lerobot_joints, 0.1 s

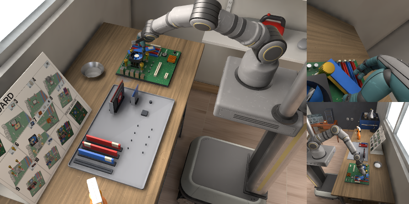R joints -24 59 -40 92 -5 15 67, 574 -135 43, 3 -4 -100, 57 -82 5, 43, tips 13 12 105, 20 67 106, 6 67 105. Torso joints 583. Base. Camera 205 906 926, 18 -63 -76, -95 -31 3
{"j1.pos": -24.3, "j2.pos": 58.8, "j3.pos": -40.2, "j4.pos": 92.2, "j5.pos": -4.9, "j6.pos": 15.0, "j7.pos": 67.1, "grip.pos": 53, "thumb_x.pos": 12.5, "thumb_y.pos": 11.7, "thumb_z.pos": 104.5, "index_x.pos": 20.1, "index_y.pos": 67.1, "index_z.pos": 105.7, "middle_x.pos": 5.7, "middle_y.pos": 67.1, "middle_z.pos": 105.5, "t1.pos": 583.3, "forward.pos": 0.0, "left.pos": 0.0, "turn_left.pos": 0.0}

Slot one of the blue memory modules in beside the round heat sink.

{"j1.pos": -24.3, "j2.pos": 60.2, "j3.pos": -40.1, "j4.pos": 91.8, "j5.pos": -4.5, "j6.pos": 14.4, "j7.pos": 67.6, "grip.pos": 53, "thumb_x.pos": 12.7, "thumb_y.pos": 11.6, "thumb_z.pos": 104.5, "index_x.pos": 20.5, "index_y.pos": 67.3, "index_z.pos": 105.3, "middle_x.pos": 5.6, "middle_y.pos": 67.2, "middle_z.pos": 105.4, "t1.pos": 583.3, "forward.pos": 0.1, "left.pos": 0.0, "turn_left.pos": 0.0}
